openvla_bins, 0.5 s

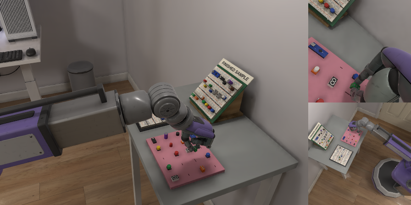R 121 131 725, 0 83 56, 94 -20 29, 0, tips 15 37 122, 16 58 121, 7 34 79, -9 30 71, -18 31 64. Camera 1379, -1 -83 -56

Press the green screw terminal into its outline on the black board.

94 97 167 128 129 131 0 128 128 128 128 128 128 128 128 128 128 128 128 128 128 128
